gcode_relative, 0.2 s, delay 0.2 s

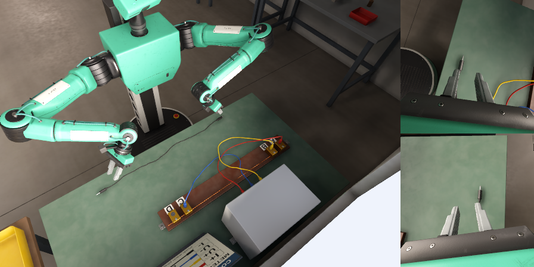R 494 -402 120, 19 -61 -77, -96 -29 -1, 31. L 451 180 113, 2 48 -88, 99 10 8, 31. Base. Camera 1062 -357 1088, -46 32 -83, 56 83 1

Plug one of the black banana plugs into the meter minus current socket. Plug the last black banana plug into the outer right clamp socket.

T1 G91 G1 X-6.8 Y-8.3 Z-18.1 A0.0 B-0.2 C-3.2 S30.7
T2 G91 G1 X-3.5 Y-2.7 Z-14.6 A3.3 B1.1 C-1.2 S30.6
